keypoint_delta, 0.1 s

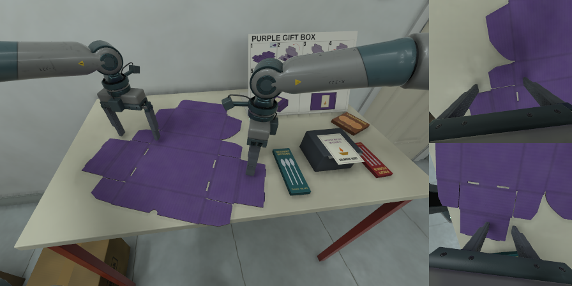R 111 452 371, -2 100 -8, 22 9 97, 64. L -264 450 498, 6 100 -1, 97 -6 -22, 128. Base. Head 10 45. Camera 477, 0 71 71, 100 0 0

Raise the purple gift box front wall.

R499511498501500499499500500 L497511493501500503500501498 B500500500 E500500
